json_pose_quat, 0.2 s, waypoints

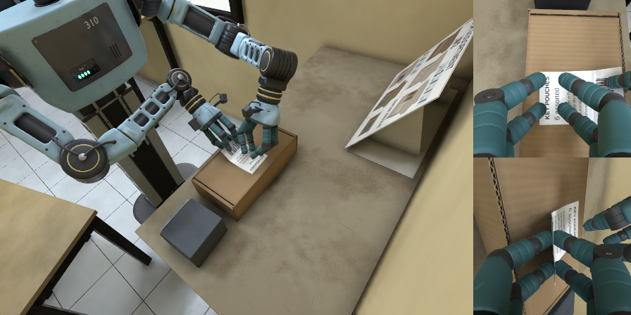R 437 111 105, 77 -2 -64, 64 -1 77, 0, tips 18 -4 129, 19 6 130, -19 8 130, -19 -3 130. L 521 114 129, 1 -57 -82, -100 -2 0, 12, tips 19 14 131, 19 -14 131, -19 -14 131, -19 14 131. Base. Camera 839 -195 659, -50 39 -78, 75 65 -16
{"right": {"position": [0.437, 0.111, 0.105], "rotation": [0.302, 0.648, 0.634, 0.296], "gripper": 0.000, "thumb": [0.018, -0.004, 0.129], "index": [0.019, 0.006, 0.130], "middle": [-0.019, 0.008, 0.130], "ring": [-0.019, -0.003, 0.130]}, "left": {"position": [0.521, 0.114, 0.129], "rotation": [0.210, 0.684, -0.666, 0.213], "gripper": 0.012, "thumb": [0.019, 0.014, 0.131], "index": [0.019, -0.014, 0.131], "middle": [-0.019, -0.014, 0.131], "ring": [-0.019, 0.014, 0.131]}, "base": [0.000, 0.000, 0.000]}

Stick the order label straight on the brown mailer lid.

{"right": {"position": [0.438, 0.112, 0.105], "rotation": [0.303, 0.650, 0.632, 0.295], "thumb": [0.018, 0.006, 0.124], "index": [0.019, -0.017, 0.116], "middle": [-0.019, -0.015, 0.116], "ring": [-0.019, 0.014, 0.120]}, "left": {"position": [0.521, 0.099, 0.126], "rotation": [0.209, 0.683, -0.666, 0.215], "ring": [-0.019, 0.013, 0.131]}}
